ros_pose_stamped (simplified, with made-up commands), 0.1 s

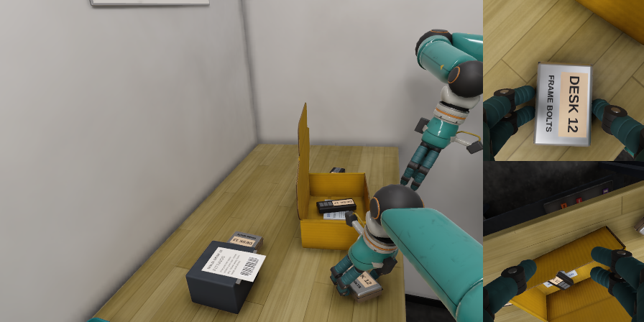R 383 -50 149, 35 7 -93, 18 97 14, 55, tips 0 -37 146, 12 36 146, -12 35 147. L 470 178 22, 25 -27 -93, -73 -68 0, 57, tips 0 37 145, 12 -37 147, -12 -37 147. Base. Camera 403 706 522, 46 -80 -39, -89 -44 -13
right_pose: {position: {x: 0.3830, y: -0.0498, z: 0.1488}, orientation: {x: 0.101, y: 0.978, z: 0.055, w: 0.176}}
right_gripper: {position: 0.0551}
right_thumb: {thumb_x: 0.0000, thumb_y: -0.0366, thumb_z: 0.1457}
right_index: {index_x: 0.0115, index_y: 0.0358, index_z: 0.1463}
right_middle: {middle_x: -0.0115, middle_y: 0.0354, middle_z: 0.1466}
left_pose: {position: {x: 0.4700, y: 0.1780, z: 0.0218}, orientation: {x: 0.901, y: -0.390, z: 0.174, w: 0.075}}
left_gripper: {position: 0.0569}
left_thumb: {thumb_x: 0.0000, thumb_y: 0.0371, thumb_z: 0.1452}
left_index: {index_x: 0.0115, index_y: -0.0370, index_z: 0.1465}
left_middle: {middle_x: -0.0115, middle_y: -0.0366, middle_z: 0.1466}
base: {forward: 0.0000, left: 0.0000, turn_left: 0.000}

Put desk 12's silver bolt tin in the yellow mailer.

right_pose: {position: {x: 0.3829, y: -0.0499, z: 0.1488}, orientation: {x: 0.101, y: 0.978, z: 0.055, w: 0.176}}
right_gripper: {position: 0.0558}
right_thumb: {thumb_x: 0.0000, thumb_y: -0.0372, thumb_z: 0.1457}
right_index: {index_x: 0.0115, index_y: 0.0367, index_z: 0.1463}
right_middle: {middle_x: -0.0115, middle_y: 0.0358, middle_z: 0.1466}
left_pose: {position: {x: 0.4701, y: 0.1780, z: 0.0225}, orientation: {x: 0.901, y: -0.390, z: 0.174, w: 0.075}}
left_gripper: {position: 0.0370}
left_thumb: {thumb_x: 0.0000, thumb_y: 0.0324, thumb_z: 0.1454}
left_index: {index_x: 0.0115, index_y: -0.0329, index_z: 0.1466}
left_middle: {middle_x: -0.0115, middle_y: -0.0316, middle_z: 0.1468}
base: {forward: 0.0001, left: -0.0002, turn_left: 0.000}
